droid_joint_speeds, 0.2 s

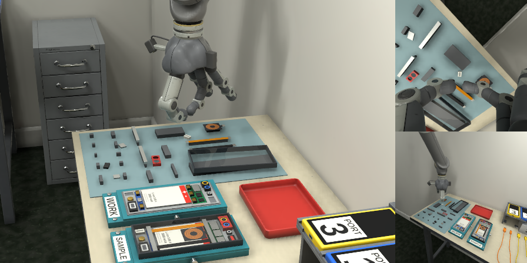R joints -1 60 -14 94 19 33 -69, 617 -98 52, 0 0 -100, 87 50 1, 10, tips 0 -22 157, 30 120 161, 0 12 158, -30 124 158. Torso joints 913. Base. Camera 130 -1182 590, 38 81 -44, 91 -42 1

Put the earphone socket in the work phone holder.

[0.05, 0.10, 0.04, -0.05, 0.03, -0.06, 0.01, 0.94, 0.000, 0.015, 0.005, 0.000, 0.005, -0.005, 0.000, 0.021, 0.012, 0.000, 0.005, -0.010, 0.000, 0.000, 0.000, 0.00]
